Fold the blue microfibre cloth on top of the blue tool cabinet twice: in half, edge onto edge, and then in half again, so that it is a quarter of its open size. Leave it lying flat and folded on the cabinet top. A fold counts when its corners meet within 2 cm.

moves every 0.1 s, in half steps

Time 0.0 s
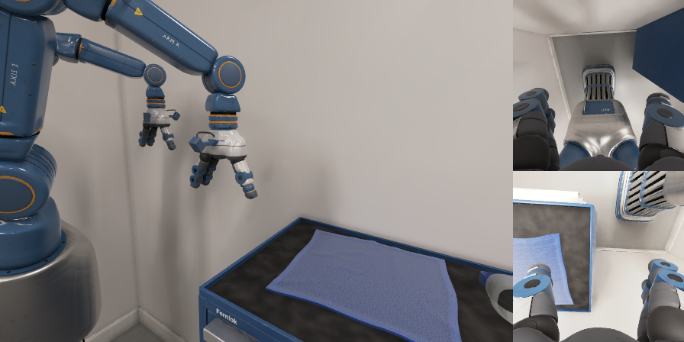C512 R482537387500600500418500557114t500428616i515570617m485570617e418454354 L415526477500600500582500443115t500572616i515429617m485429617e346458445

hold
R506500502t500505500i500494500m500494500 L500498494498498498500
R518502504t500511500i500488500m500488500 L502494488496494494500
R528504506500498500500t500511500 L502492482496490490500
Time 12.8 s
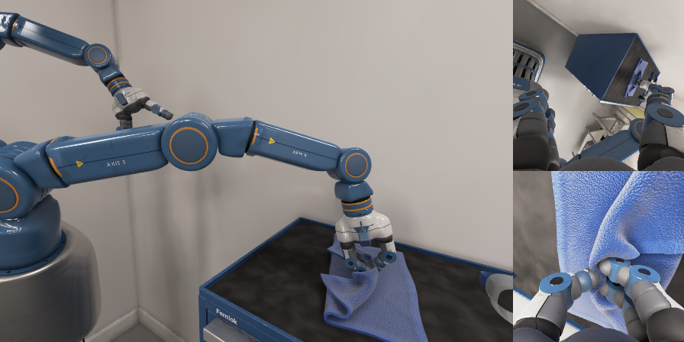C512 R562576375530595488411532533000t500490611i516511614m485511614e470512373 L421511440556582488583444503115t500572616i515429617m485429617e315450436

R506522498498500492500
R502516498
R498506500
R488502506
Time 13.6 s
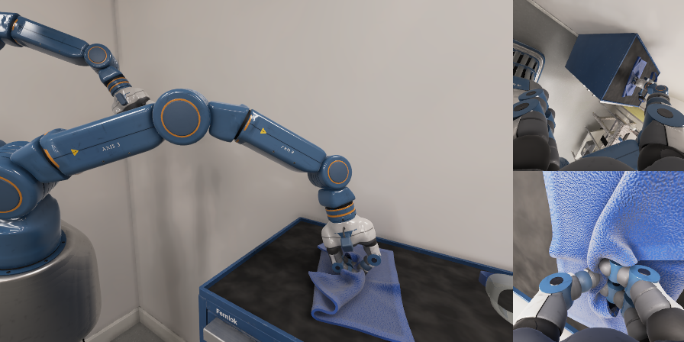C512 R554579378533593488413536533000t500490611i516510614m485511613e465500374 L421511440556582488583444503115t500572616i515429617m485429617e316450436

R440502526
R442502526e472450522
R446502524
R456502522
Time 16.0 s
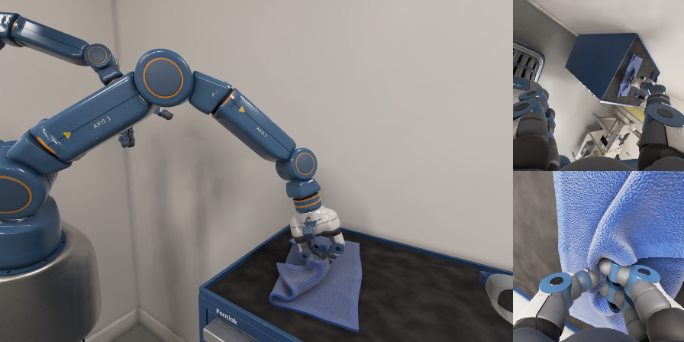C512 R539578385533594488412535533000t500490611i516511614m485511614e457485378 L421511440556582488583444503115t500572616i515429617m485429617e315450436

R496498502t500499500i499499500m500501500
R496498502t500495502i499504502m500505502
R496496502t500486504i499513503m501513503
R494494502t500491503i499509502m501507503
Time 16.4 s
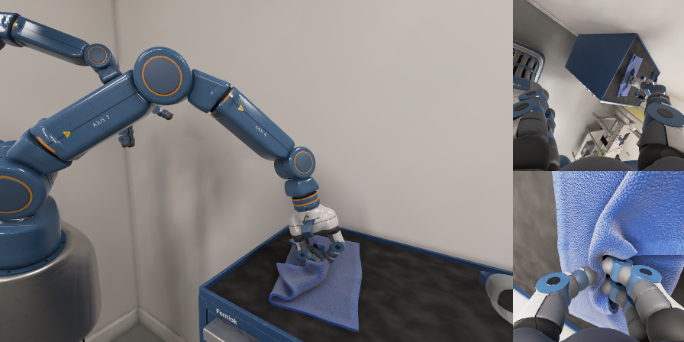C512 R539577386533594488412535533011t500482615i515516616m485517616e457485379 L421511440556582488583444503115t500572616i515429617m485429617e315450436

R492484502t500488503i499512502m500510502
R490468502500500502500t500496501i500504501m500503501
R486448504502500508500t500492500i500508500m500508500
R482438508508506514500t500498500i500502500m500503500
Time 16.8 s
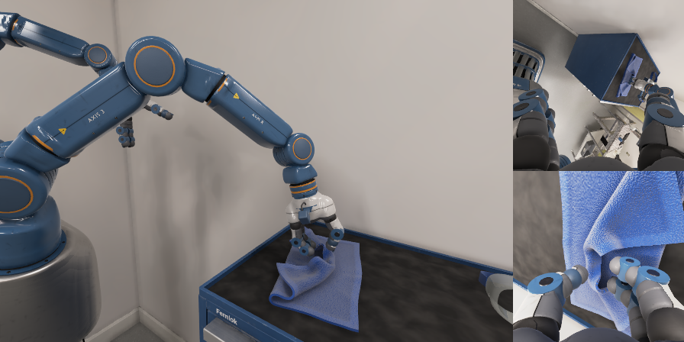C512 R536568387529595489411531534026t500474616i515524617m485524617e454481377 L421511440556582488583444503115t500572616i515429617m485429617e315450436

R486450510516536512500t500494500i500506500m500506500
R490472514522570508500t500496500
R490482520524590506500
R490480522524596506500
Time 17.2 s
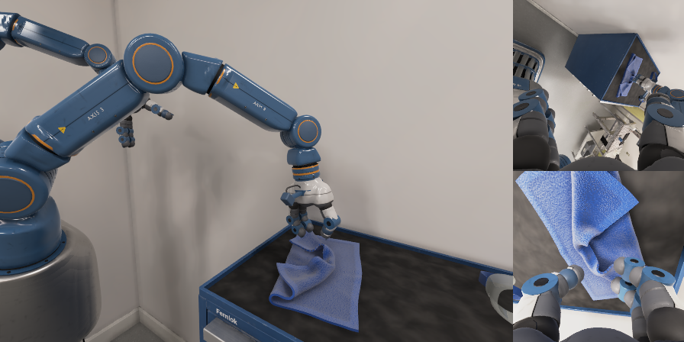C512 R533562390518598492442517579035t500470616i515528617m485528617e453480378 L421511440556582488583444503115t500572616i515429617m485429617e315450436

R490482518520584506500
R492486514514566506500
R492488514510558506500
R492490516510558504500
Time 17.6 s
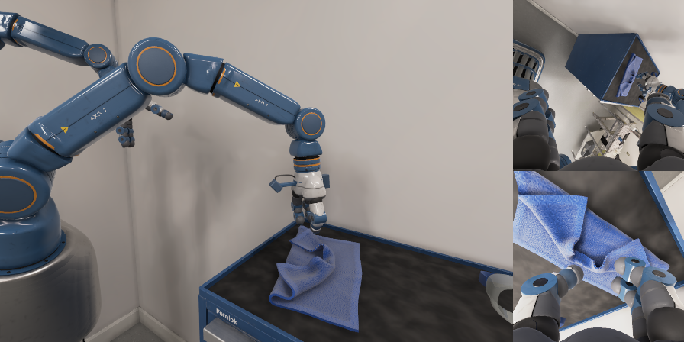C512 R532559394511599495489506599036t500470616i515528618m485528617e454481381 L421511440556582488583444503115t500572616i515429617m485429617e315450436

R492492514510558506500
R492492514508560506500
R492494514506560506500
R492494516506560506500
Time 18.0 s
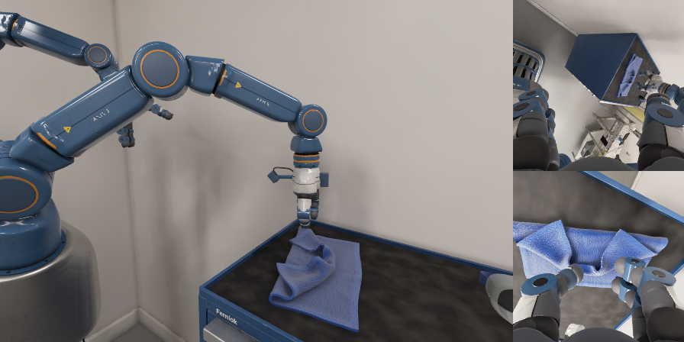C512 R530557397505600498534501594036t500470616i515528618m485528617e454482384 L421511440556582488583444503115t500572616i515429617m485429617e315450436

R492496514506558506500
R492498516504558504500
R492500516502558504500
R492502516502562504500
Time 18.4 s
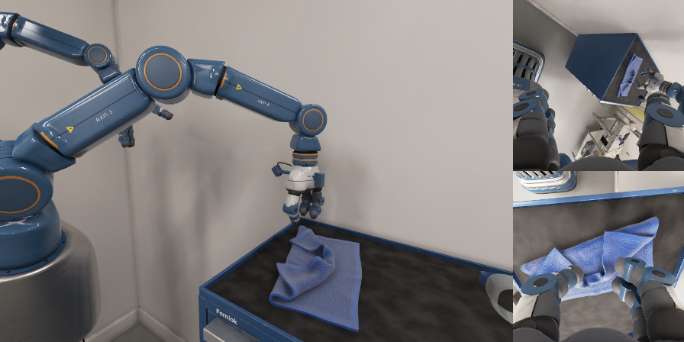C512 R528557401501600499572500570036t500470616i515528618m485528617e454483387 L421511440556582488583444503115t500572616i515429617m485429617e315450436

R488506520502578502500e494502528
R486510526502594500500
R486510526500596500500
R486512522500586500500
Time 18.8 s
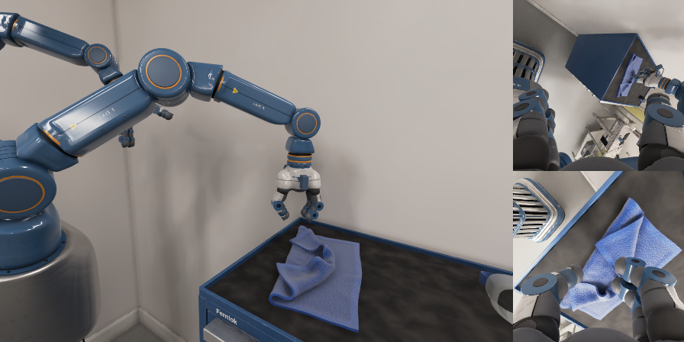C512 R525559406500600500600500509036t500470616i515528618m485528617e452483393 L421511440556582488583444503115t500572616i515429617m485429617e315450436

R490514520500552500500
R492510516
R494506508500502500500
hold
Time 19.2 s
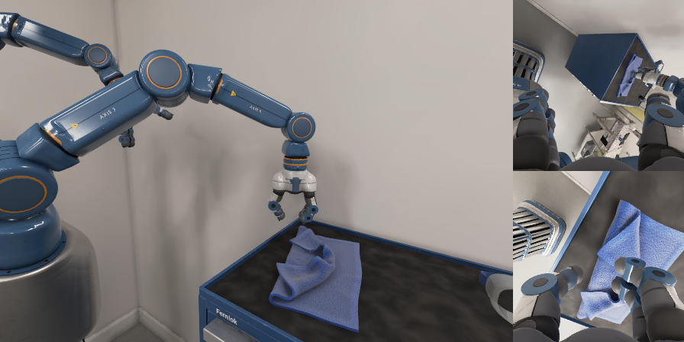C512 R524561409500600500600500494036t500470616i515528618m485528617e451484396 L421511440556582488583444503115t500572616i515429617m485429617e315450436

hold
hold
R506518500500490498500m500501500
R512540500500480498500
R514554498500478498500
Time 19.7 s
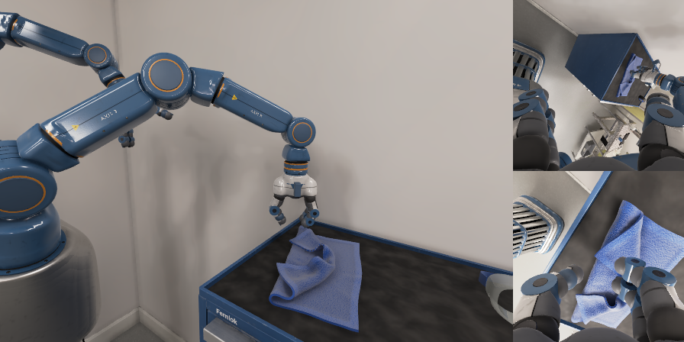C512 R525564409501600500600499499036t500470616i515528618m485529617e453486396 L421511440556582488583444503115t500572616i515429617m485429617e315450436

R514556498500482498500
R508550500500488498500
R504540500500492498500
R502528500
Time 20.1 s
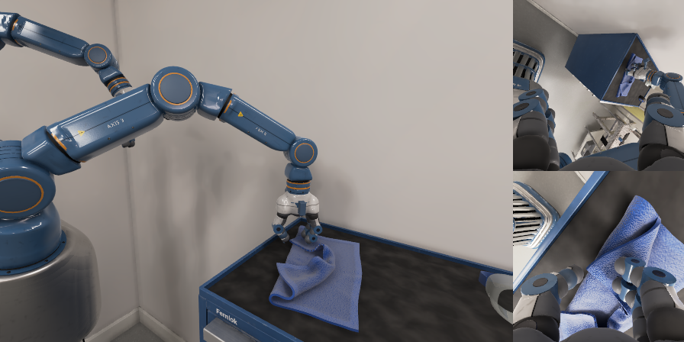C512 R527577409502600500599498512036t500470616i515528618m485529617e456491397 L421511440556582488583444503115t500572616i515429617m485429617e315450436

R500518498
R500510500
Ri500501500
hold
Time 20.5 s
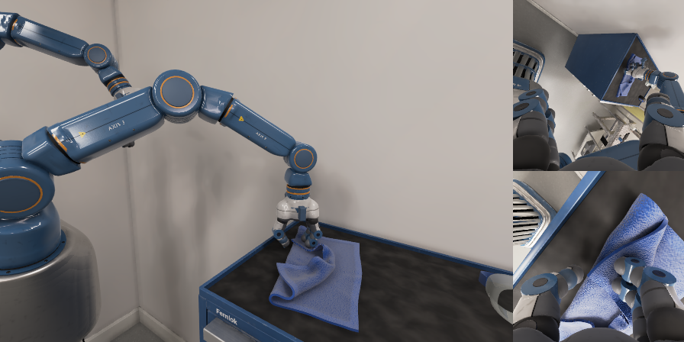C512 R527579409502600500599498512036t500470616i515528617m485529617e457493397 L421511440556582488583444503115t500572616i515429617m485429617e315450436

hold
R502502500t500501500i500500501
R504502500t500504498i500497499m500497499
R508502500500500504500t500502500i500499500m500499500
R512502500500500510500t500505500i500496500m500496500
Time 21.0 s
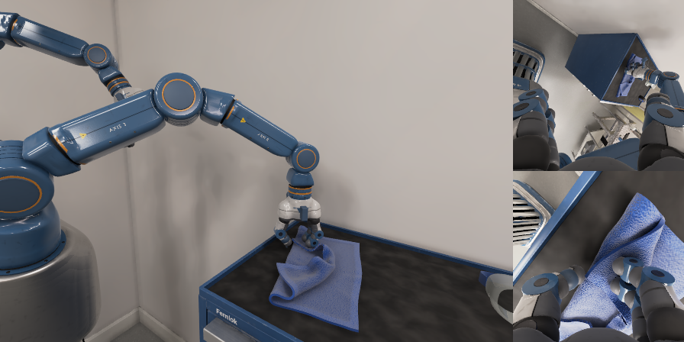C512 R529579409500600500599500512031t500472615i515526616m485526616e458494397 L421511440556582488583444503115t500572616i515429617m485429617e315450436

R514502500498500518500m500497501
R514502502496500524500t500506500i500495501m500495501
R512502502498500524500i500497501m500494501
R508502500498500520500t500507500i500495501
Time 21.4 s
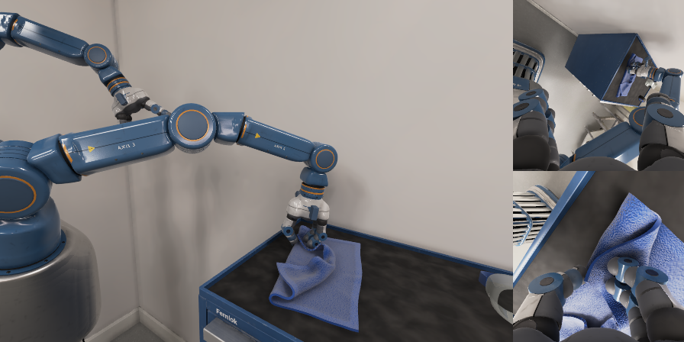C512 R531579409487599498598514512021t500477616i515520616m485520616e464509395 L421511440556582488583444503115t500572616i515429617m485429617e315450436

R504502498500500514500t500504500m500497501
R502502500t500505500i500497501m500497501
Rt500505500i500497501m500496501
R500502498500500500500t500505500i500496501m500496501
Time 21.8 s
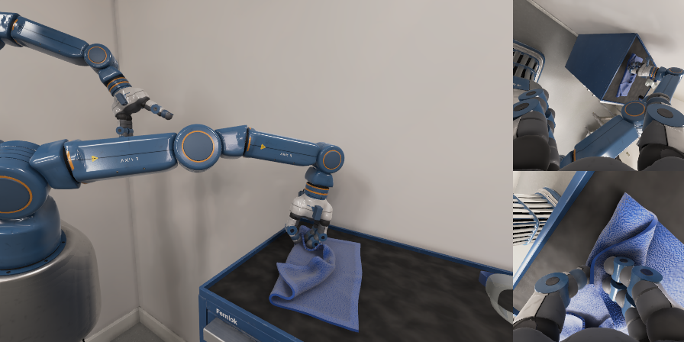C512 R532578409481598498597519512010t500483616i515515617m485515617e468520393 L421511440556582488583444503115t500572616i515429617m485429617e315450436

Rt500505500i500495503m500495503
R500500498500500500500t500505500i500494503m500494503
R500492500t500505500i500493501m500493501
R502482500500500498500t500505500
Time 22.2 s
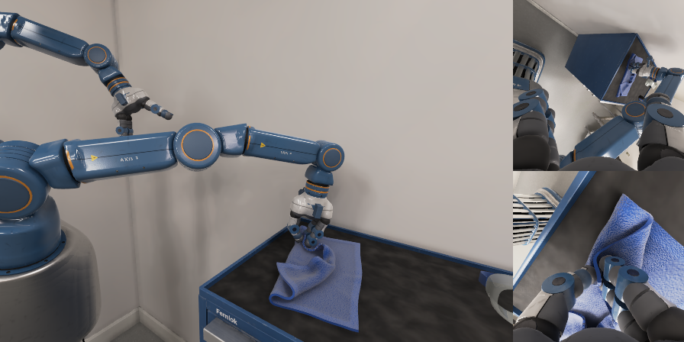C512 R533577409482598499598518512000t500488616i515510620m485510620e467519392 L421511440556582488583444503115t500572616i515429617m485429617e315450436

R512470500502500492500t500505500i500495498m500495498
R516462500502500490500t500506499
R510474500502500494500t500507499
Rt500501499
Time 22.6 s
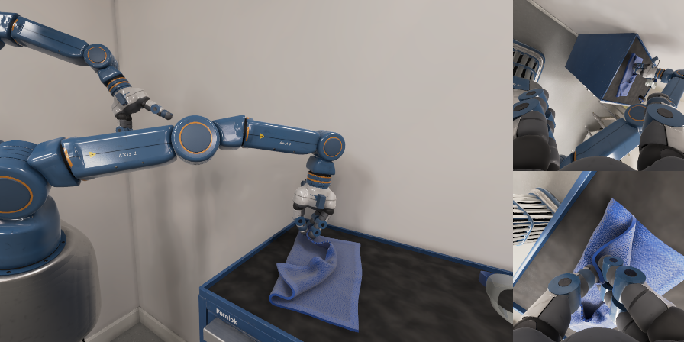C512 R535571410487599500598513513000t500491617i516510620m484509620e467515392 L421511440556582488583444503115t500572616i515429617m485429617e315450436

Ri500499500
R500500500
Rt500508496i500496498
Rt500515492i500490495m501492496
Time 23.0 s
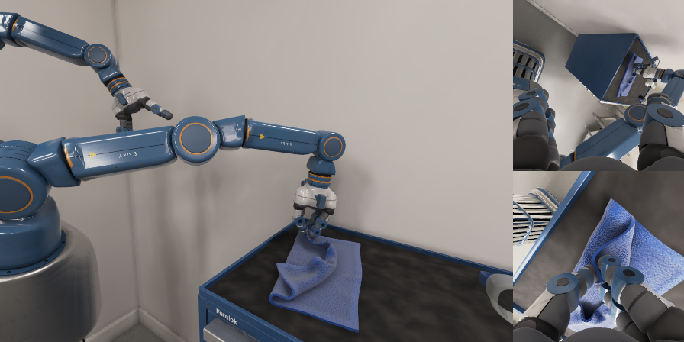C512 R535571410487599500598513513000t500490617i516508620m484508619e467516392 L421511440556582488583444503115t500572616i515429617m485429617e315450436

Rt500521486i500485491m501487492
Rt500520485i499485491m501486491
Rm501486491
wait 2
Rt500516487
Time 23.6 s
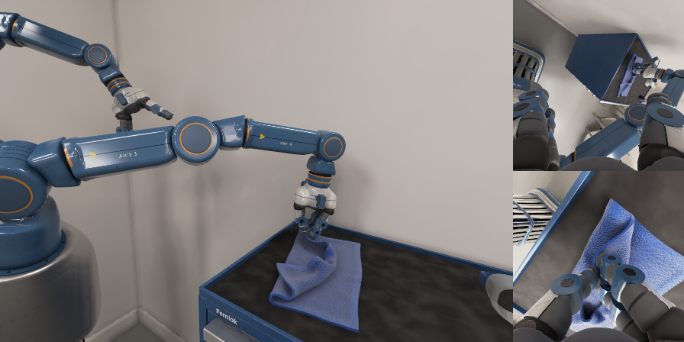C512 R535571410487599500598513513000t500494615i519506619m482506618e467516392 L421511440556582488583444503115t500572616i515429617m485429617e315450436

R504496500500498496500
R514488502500494490500
R524482504502490484500
R534482504502488478500
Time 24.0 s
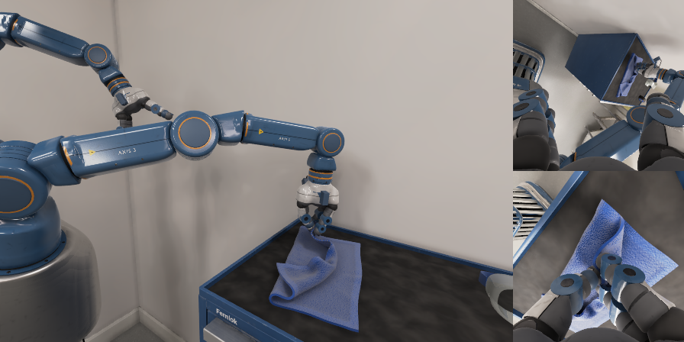C512 R539569410496600500598504518000t500495615i519506619m482506618e466513392 L421511440556582488583444503115t500572616i515429617m485429617e315450436

R544484504504488476500
R552490506504488472500
R556498506504486470500
R556506508504486470500
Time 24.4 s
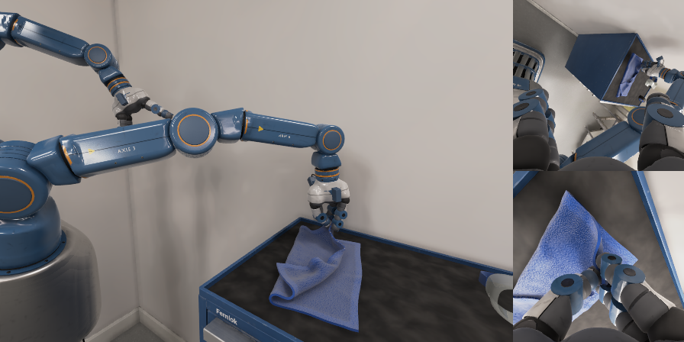C512 R550567412516599504595483528000t500495615i519506619m481506618e466511392 L421511440556582488583444503115t500572616i515429617m485429617e315450436

R554516506504486472500
R546526504502486476500
R536532504500488482500
R526530504500490486500
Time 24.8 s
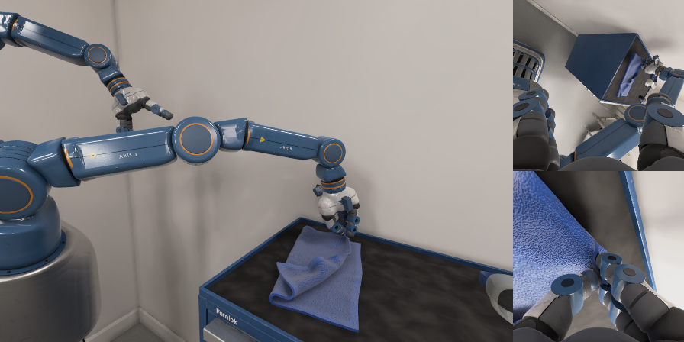C512 R560573413531595508587468537000t500495615i519506619m481506618e467516392 L421511440556582488583444503115t500572616i515429617m485429617e315450436

R518524502500490490500
R508514500
hold
hold
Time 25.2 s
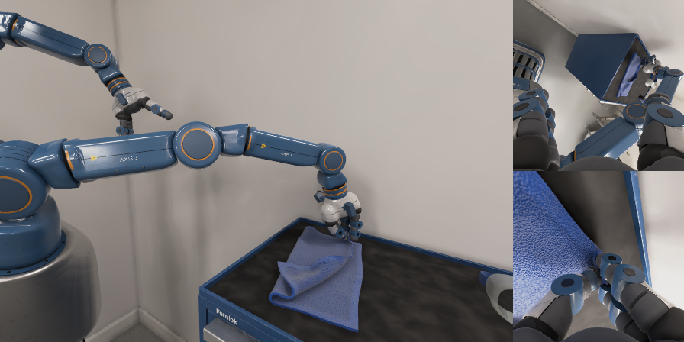C512 R561576413534594509585466539000t500495615i519506619m481506618e468518392 L421511440556582488583444503115t500572616i515429617m485429617e315450436

hold
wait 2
R494500502
R488500504
R488500504
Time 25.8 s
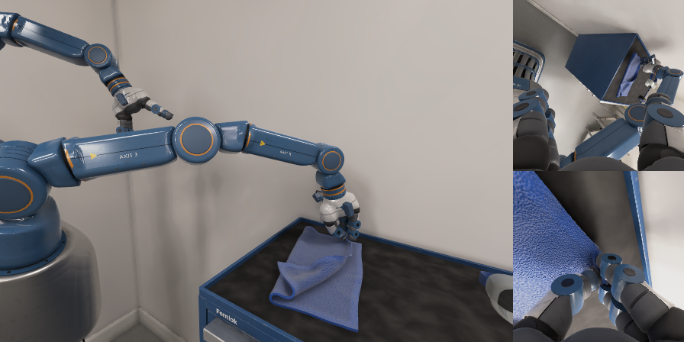C512 R560576414534594509585465539000t500495615i519506619m481506618e467515392 L421511440556582488583444503115t500572616i515429617m485429617e315450436

R492502502t500515488i496487492m504488493
R500500502t500509492i496492495m504493495
R504498502t500500498i496498499m504498499
R506496502t500488502i496508499m504509499
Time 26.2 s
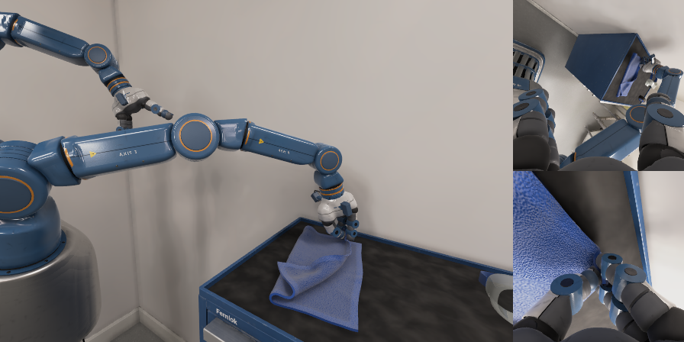C512 R559576414534594509585466539000t500495615i520506619m481506618e466514393 L421511440556582488583444503115t500572616i515429617m485429617e315450436

R508494502t500491502i495508502m504508503
R508492504t500486502i494512499m505511500
R508492504500500498500t500493501i497507499m503507499
R510486504502500494500t500492500i499508498m501508498
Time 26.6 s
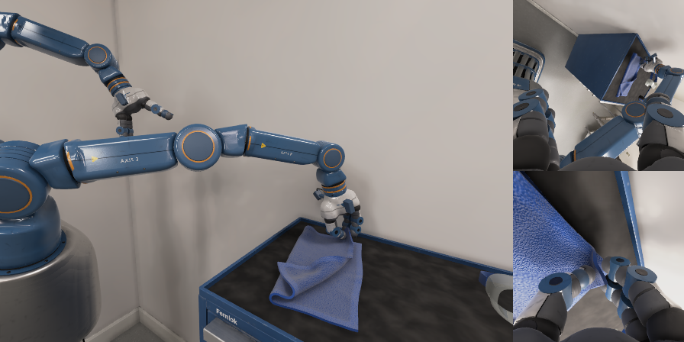C512 R561575415534594509585465539008t500483616i515514618m485513618e468519392 L421511440556582488583444503115t500572616i515429617m485429617e315450436

R512476506502500492500t500499499i501502499m500503499
R508458504502500492500t500495500i501506500m499507500
R500446496502502496500t500498500i501503501m499503501
R484450480504520508500t500492500i500508500m499508500
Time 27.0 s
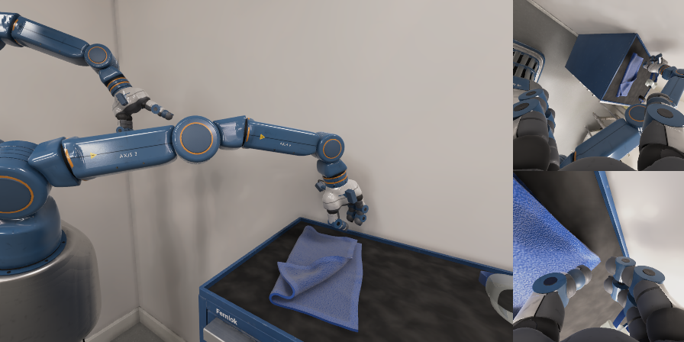C512 R563567416539592510583460538017t500479616i515519617m485519617e467514392 L421511440556582488583444503115t500572616i515429617m485429617e315450436

R466464464504542520500t500490500i500511500m500510500
R448476450506556526500
R432484441506564526500
R416488437508570526500e460412508
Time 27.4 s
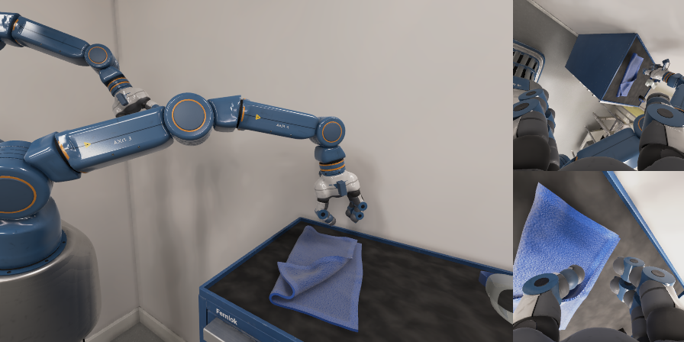C512 R553561405525597501597475501034t500471616i515528617m485527617e463502391 L421511440555582488583444503115t500572616i515429617m485429617e316450436

R407492433508574524500e456414504 L498500498500500498500
R403498433508572522500
R405502435506568522500
R408502439506560520500 L500498500
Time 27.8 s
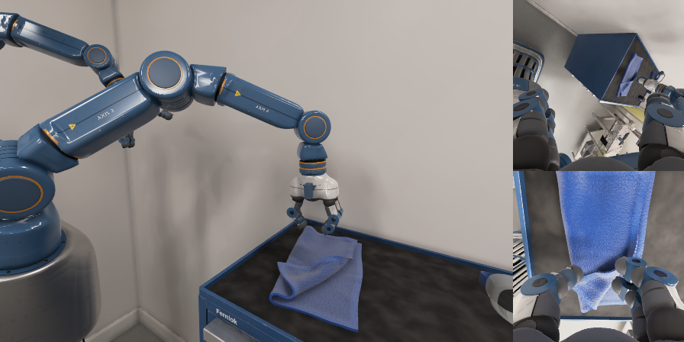C512 R532560391508600498585492449037t500469616i515529617m485529617e454484390 L421511440556582488583444503115t500572616i515429617m485429617e315450436

R416504445506550516500
R428504455504530510500
R444504466
R468502480
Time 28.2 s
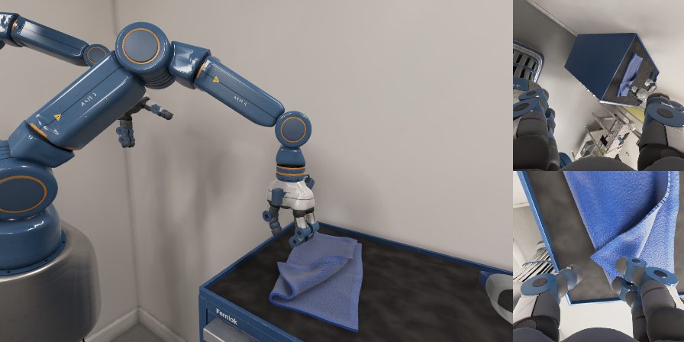C512 R516561381500600501571500429037t500469616i515529617m485529617e446474386 L421511440556582488583444503115t500572616i515429617m485429617e315450436

hold
R500500500
hold
R500502500
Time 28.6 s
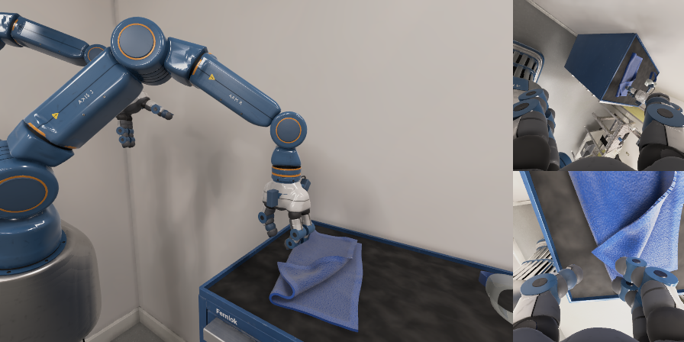C512 R515561380500600500571500430037t500469616i515529617m485529617e446473385 L421511440556582488583444503115t500572616i515429617m485429617e315450436

R502518498498496500500
R504538498498492498500
R506552500498492498500 L500500500
R504556498498494498500
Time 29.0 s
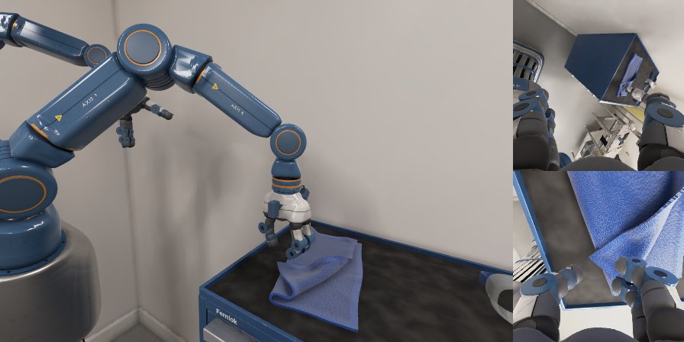C512 R516569380501600499574499433037t500469616i515529617m485529617e448476387 L421511440556582488583444503115t500572616i515429617m485429617e315450436

R502550498500496498500
R500542500
R500530500500498500500
R500518500
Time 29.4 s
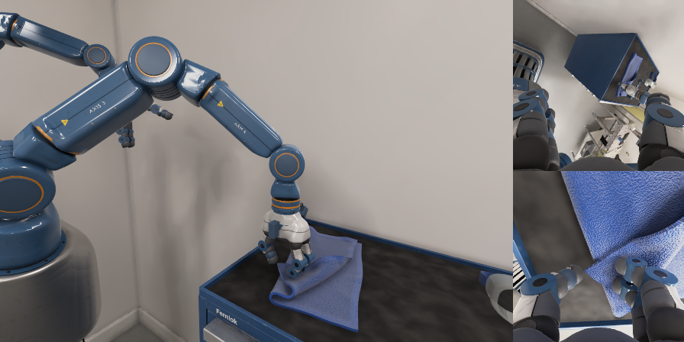C512 R516578380501600499575498434037t500469616i515529617m485529617e452480388 L421511440556582488583444503115t500572616i515429617m485429617e315450436

R500508500
hold
R500502500i500500501
hold
Rt500503500i500498501m500498501
R502502498t500503499i500498500m500498500
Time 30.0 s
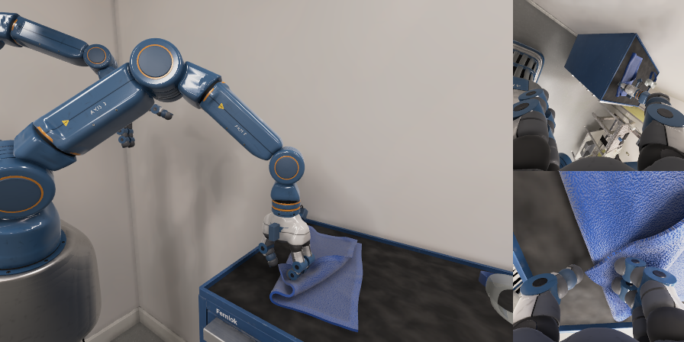C512 R516579380502600499576498435036t500470616i515528617m485528617e452481388 L421511440556582488583444503115t500572616i515429617m485429617e315450436

R504502496t500510497i500493498m500493498
R506504494504500504500t500516493i500488495m500488495
R506504494506500508500t500516492i500487495m500487495
R508502492512500512500t500512494m500489496
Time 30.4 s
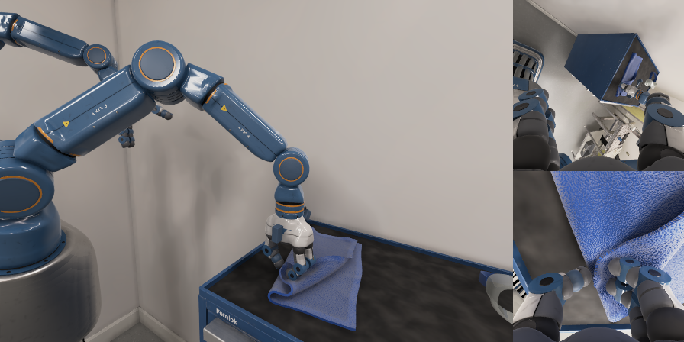C512 R518579379499600501576501435014t500483611i515519614m485519614e454483386 L421511440556582488583444503115t500572616i515429617m485429617e315450436

R508498492516500518500t500507497i500493498
R508498492516500518500i500495498m500495498
R508498492514500516500t500503500i500496499m500496499
R506498494510500512500i500497499
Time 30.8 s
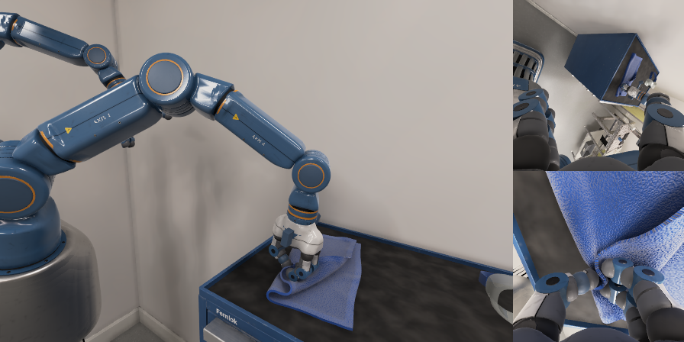C512 R519579377486598512575518436000t500489608i515512612m485512611e459489381 L421511440556582488583444503115t500572616i515429617m485429617e315450436

R504498496506500508500t500503500i500497500m500498500
R500500498504500504500t500503499i500497500m500497500
R500500498t500503499
Rt500504498i500497499m500497499
